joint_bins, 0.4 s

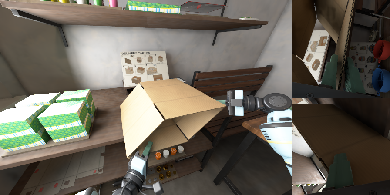R joints 56 48 22 95 100 -78 76, 568 -445 141, 67 69 -26, -51 18 -84, 0. L joints 86 18 -90 112 -38 -53 -3, 509 -113 -1, 77 -63 0, 0 0 -100, 14. Torso joints 259. Base. Head -15 29. Camera 246 -24 405, 84 -23 -49, -26 -97 0

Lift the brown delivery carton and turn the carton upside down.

128 128 128 128 128 128 128 0 128 131 128 130 128 128 129 33 128 128 128 128 128 128
